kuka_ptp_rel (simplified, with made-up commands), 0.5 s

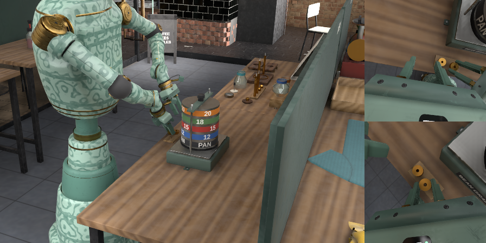R joints 55 -12 -114 68 46 -50 -116, 325 197 43, 25 44 -86, 86 -51 0, 29. L joints 13 70 -64 126 23 -65 -85, 315 312 102, 49 0 -87, -1 -100 -1, 49. Torso joints 430. Base. Camera 1080 -1500 888, -35 85 -39, 92 39 2

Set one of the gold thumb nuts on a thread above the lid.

R: PTP_REL {A1 1.81, A2 1.02, A3 0.98, A4 4.09, A5 1.37, A6 -3.10, A7 1.61}
R: GRIP(0.0)
